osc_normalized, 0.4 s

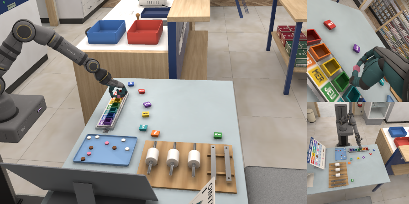R 535 241 909, 0 0 -100, 97 23 0, 6, tips 14 25 90, 15 51 92, 5 38 53. Base. Camera 939 -1057 1682, -15 84 -51, 99 15 -5

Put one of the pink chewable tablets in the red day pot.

[-0.080, 0.548, -0.023, -0.004, 0.000, 0.374, 1.00, 0.000, 0.000, 0.000, 0.000, 0.000, 0.000, 0.000, 0.000, 0.000, 0.000, 0.000, 0.000]
